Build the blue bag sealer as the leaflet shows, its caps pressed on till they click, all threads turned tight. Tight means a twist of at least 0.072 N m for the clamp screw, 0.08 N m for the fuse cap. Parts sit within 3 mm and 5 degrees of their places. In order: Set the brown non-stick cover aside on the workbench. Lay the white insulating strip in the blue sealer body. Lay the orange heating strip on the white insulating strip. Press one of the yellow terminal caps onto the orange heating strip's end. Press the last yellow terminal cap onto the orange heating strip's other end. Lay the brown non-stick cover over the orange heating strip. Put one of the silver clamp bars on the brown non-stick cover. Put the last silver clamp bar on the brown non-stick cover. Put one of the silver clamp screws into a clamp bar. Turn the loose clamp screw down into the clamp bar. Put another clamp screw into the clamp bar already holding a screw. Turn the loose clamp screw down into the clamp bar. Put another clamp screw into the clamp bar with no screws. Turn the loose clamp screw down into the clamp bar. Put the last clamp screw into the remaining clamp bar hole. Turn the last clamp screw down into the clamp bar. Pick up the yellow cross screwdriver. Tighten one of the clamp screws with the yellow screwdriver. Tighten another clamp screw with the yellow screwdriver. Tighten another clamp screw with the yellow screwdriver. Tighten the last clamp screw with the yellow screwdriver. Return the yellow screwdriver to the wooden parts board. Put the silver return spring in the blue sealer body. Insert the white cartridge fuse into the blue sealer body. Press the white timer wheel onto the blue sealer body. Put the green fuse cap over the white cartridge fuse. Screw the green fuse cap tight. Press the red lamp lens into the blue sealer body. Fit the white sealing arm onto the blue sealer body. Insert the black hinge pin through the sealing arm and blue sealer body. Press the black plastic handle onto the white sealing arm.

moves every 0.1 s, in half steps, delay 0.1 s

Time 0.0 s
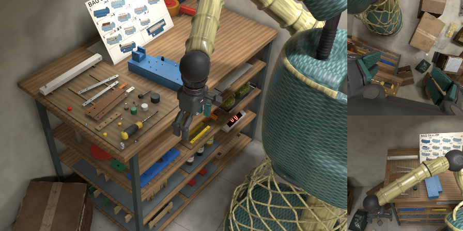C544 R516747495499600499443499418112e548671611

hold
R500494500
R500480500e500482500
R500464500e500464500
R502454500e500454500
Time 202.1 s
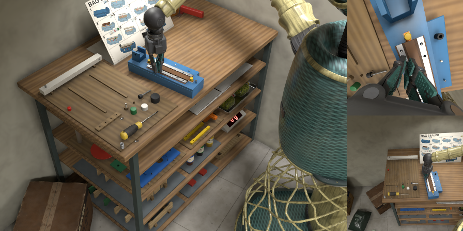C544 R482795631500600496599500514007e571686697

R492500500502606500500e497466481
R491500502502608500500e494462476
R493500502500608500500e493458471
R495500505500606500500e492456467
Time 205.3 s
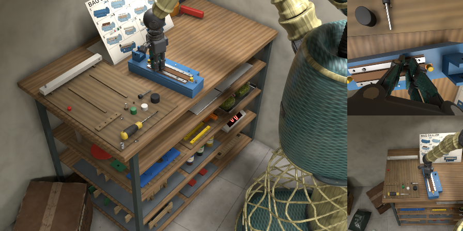C544 R484796634504600504448499586014e552640627

R497498505500426498500
R495500503500404500500e520514569
R493500502498390500500
R491500502498384500500e525526587
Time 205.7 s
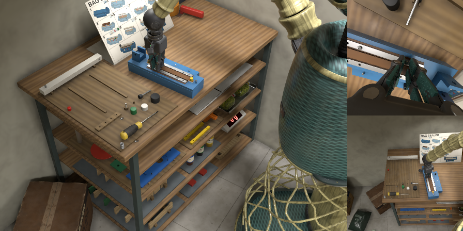C544 R483795634502600506409500542014e554642636

R491500502500384500500e527530587
R492500498500384502500e527536589
R493498496500384502500e527542589
R493500494500384500500e525548587
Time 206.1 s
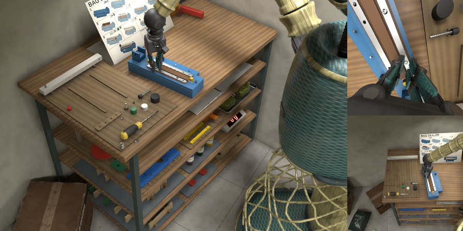C544 R481795635497600505410500457014e560648655

R494500492500384500500e524554584
R496500493500386500500e523556578
R498500491500388500500
R500500492500390500500e519558565
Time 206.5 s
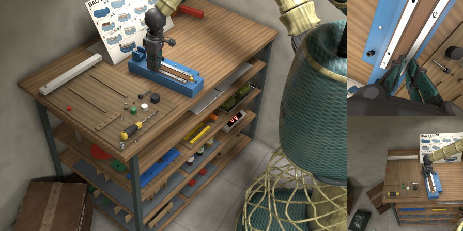C544 R480795634495600503473501404014e565659673

R501500490500392500500e517558562
R502500492500394500500e515556553
R504500493500396500500e511552544
R504500491500394500500e511548540
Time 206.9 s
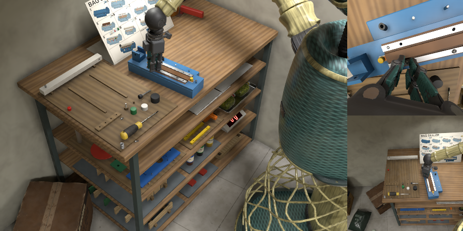C544 R480795632495600499550502413014e569671686

R506500491498394500500e508546535
R507500496500394500500e507542529
R507500498500394500500
R509500498500394500500e503536521
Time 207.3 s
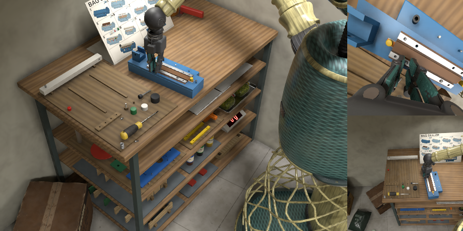C544 R481795631498600496597501474014e571681694

R509498498500394500500e505536522
R508500500500394500500e502532517
R506500501500394500500e499526512
R505500503500394500500
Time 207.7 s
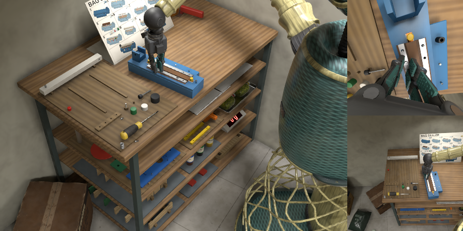C544 R483795632502600497586500550014e571688698

R507500504500394498500e499522510
R505498505500394500500e500522508
R502500507500396500500
R501500504500404500500
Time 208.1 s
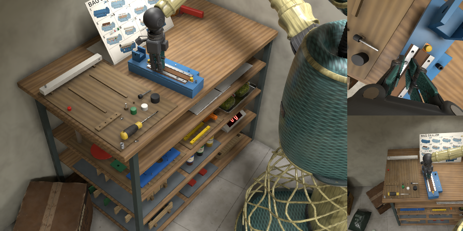C544 R484795633504600500516499599014e571693700

R501500502500420500500e499514506
R500500502500446500500
R500500502500470500500
R500500500500488500500
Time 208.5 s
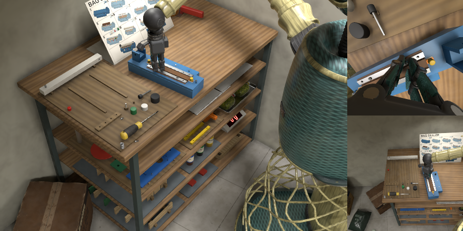C544 R484795634504600503473499596014e571695701

hold
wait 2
R500500500500500500485
hold
hold
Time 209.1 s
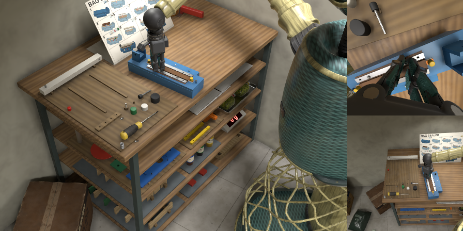C544 R484795634504600502472499596014e571695701

hold
R500498498500506500500
R500498498500516500500
R501498496500536500500
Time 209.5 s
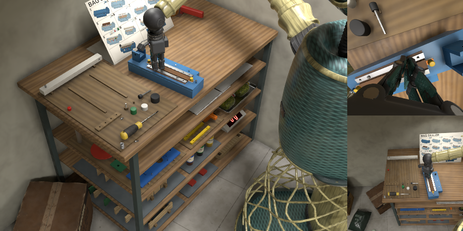C544 R484795634504600502473499596007e571695701

R500498494500564500500e499494496
R500498494500584500500
R498498493500596500500e500488494
R498498493500604500500
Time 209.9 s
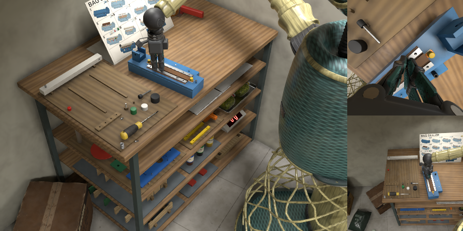C544 R484795633504600500524499597007e571692700

R496498493500608500500e498482491
R493498494500606500500
R493498494500606500500e497476487
R493498496500606500500e498476485
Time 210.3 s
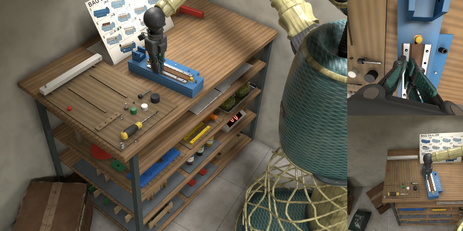C544 R483795632502600496586500551007e571688698

R492498498500606500500e498472483
R492498500500606498500e495468480
R492498500500606498500e493466478
R491498502502606500500e492460473
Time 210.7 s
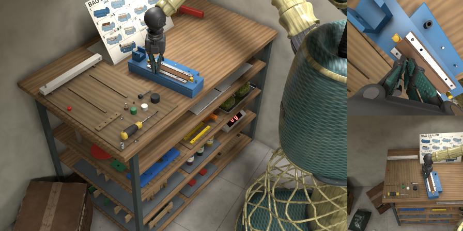C544 R481795631498600496597500475007e571681694

R493498504502606500500e491456469
R495498505500606500500
R495498505500606500500e490450458
R496498507502606500500e487450453
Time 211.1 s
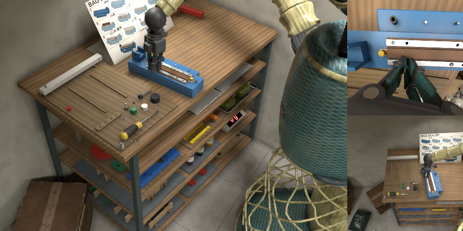C544 R480795632495600497559501419007e569674689

R498498508502608500500e484448449
R498498508502610500500e482442440
R500498506502610500500e478440431
R502498507502612500500e478440424
